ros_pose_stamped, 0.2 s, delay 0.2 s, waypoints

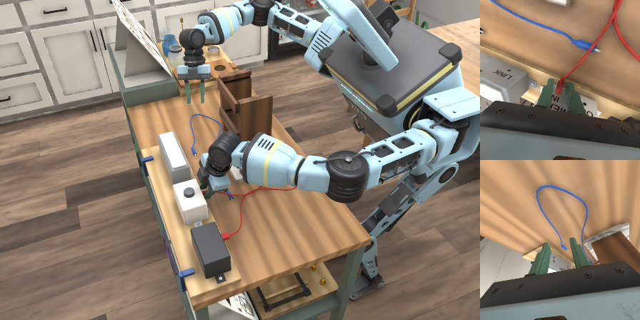R 588 -356 115, 15 38 -91, -93 38 1, 38. L 681 18 44, 24 -28 -93, -1 96 -29, 25. Base. Camera 880 822 906, -27 -69 -67, -93 38 -2
right_pose: {position: {x: 0.5881, y: -0.3563, z: 0.1152}, orientation: {x: -0.546, y: 0.812, z: 0.119, w: 0.170}}
right_gripper: {position: 0.0379}
left_pose: {position: {x: 0.6809, y: 0.0179, z: 0.0436}, orientation: {x: -0.021, y: 0.982, z: -0.144, w: 0.118}}
left_gripper: {position: 0.0245}
base: {forward: 0.0000, left: 0.0000, turn_left: 0.000}

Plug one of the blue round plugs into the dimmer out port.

right_pose: {position: {x: 0.5882, y: -0.3572, z: 0.1147}, orientation: {x: -0.546, y: 0.812, z: 0.119, w: 0.170}}
left_pose: {position: {x: 0.6799, y: 0.0188, z: 0.0476}, orientation: {x: -0.021, y: 0.982, z: -0.144, w: 0.121}}
base: {forward: 0.0004, left: 0.0000, turn_left: 0.000}
